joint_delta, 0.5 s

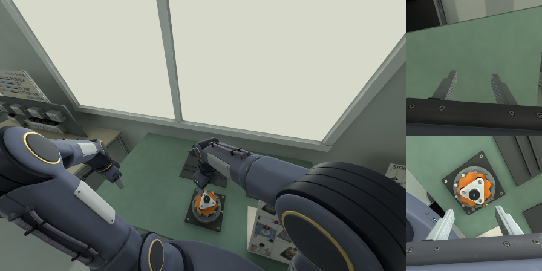R joints -68 40 -28 98 4 60 159, 343 82 226, 0 0 -100, 89 -46 0, 71. L joints 23 7 -27 107 -13 51 -58, 278 500 181, 0 0 -100, 26 97 0, 60. Torso joints 589. Base. Camera 53 24 762, 73 19 -65, 25 -97 0

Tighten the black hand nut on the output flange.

R497486501485492529507509 L500500500500500499500500 B500500500
